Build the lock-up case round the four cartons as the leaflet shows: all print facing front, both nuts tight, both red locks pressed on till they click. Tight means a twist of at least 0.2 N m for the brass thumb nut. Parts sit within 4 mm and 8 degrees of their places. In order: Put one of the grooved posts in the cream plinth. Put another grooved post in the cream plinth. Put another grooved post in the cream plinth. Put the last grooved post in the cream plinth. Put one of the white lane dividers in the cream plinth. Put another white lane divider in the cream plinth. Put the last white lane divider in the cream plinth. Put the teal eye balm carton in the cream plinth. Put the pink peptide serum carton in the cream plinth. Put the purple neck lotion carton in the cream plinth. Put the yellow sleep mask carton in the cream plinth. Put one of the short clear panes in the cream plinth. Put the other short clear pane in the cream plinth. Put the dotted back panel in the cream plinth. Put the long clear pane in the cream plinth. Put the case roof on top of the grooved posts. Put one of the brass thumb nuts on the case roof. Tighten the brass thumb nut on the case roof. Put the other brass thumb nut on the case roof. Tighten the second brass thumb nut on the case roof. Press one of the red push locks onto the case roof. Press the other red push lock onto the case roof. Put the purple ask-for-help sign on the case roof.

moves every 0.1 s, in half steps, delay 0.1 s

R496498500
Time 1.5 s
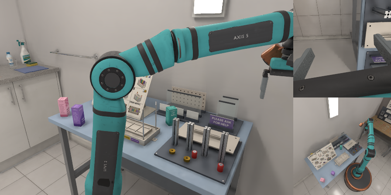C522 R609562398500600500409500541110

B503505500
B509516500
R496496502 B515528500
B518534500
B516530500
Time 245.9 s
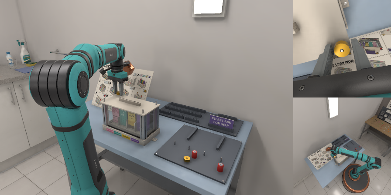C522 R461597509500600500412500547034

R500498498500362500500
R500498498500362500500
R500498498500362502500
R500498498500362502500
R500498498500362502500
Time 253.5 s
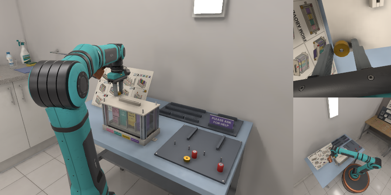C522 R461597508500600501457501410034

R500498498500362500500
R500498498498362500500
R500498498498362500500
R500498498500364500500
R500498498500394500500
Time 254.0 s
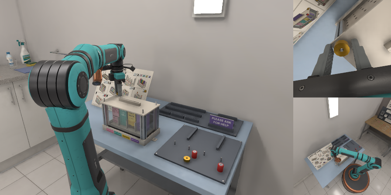C522 R461597508499600500553500415034

R500498498500438500466
hold
hold
hold
hold
R500498498500532498500
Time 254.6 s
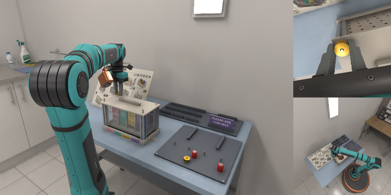C522 R461597508499600500580501440024

R500498498500576498500
R500498498500614500500
R500498498500632500500
R500498498500636500500
R500498498500638500500
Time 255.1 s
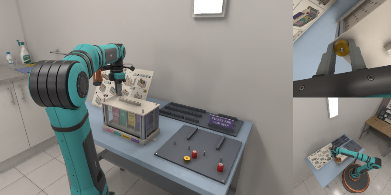C522 R461597509500600500529500404024

R500498498500638500500
R500498498500638500500
R500498496500638500500
R500496496500638502500
R500496496500638502500
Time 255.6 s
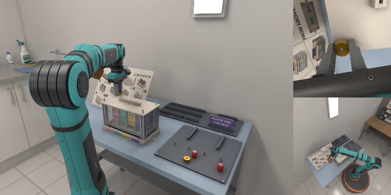C522 R461597509500600500435500424024

R498496496500638502500
R498496496498638500500
R498496496498638500500
R498496496498638502500
R498496496500638502500
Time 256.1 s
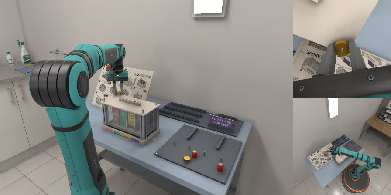C522 R461597509500600500400500504024

R498496496500638502500
R498496496500638500500
R496496496500638500500
R496496496500638502500
R496496496500638502500
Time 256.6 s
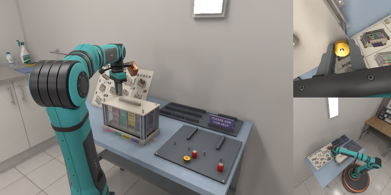C522 R461597509500600500450500587024

R496496496500638502500
R496496498500638502500
R496496498500638502500
R496496498500638502500
R496496498500638502500
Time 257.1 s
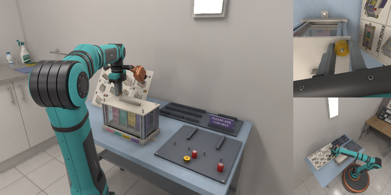C522 R461597508500600500555500583024

R496496498500638502500
R496496498500618502500
R496496500500576502500
R498496500500534502510
hold
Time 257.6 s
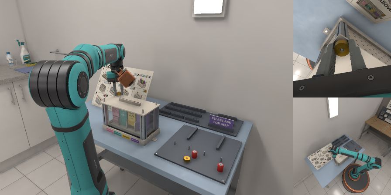C522 R461597508500600500599500516026

hold
R498498498
hold
hold
R500498498500456500500
R500498498500410500500
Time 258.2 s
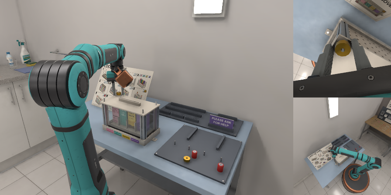C522 R461597509500600500599500515034

R500498498500374500500
R500498498502364500500
R500498498502362500500
R500498498502362500500
R498498498502362498500
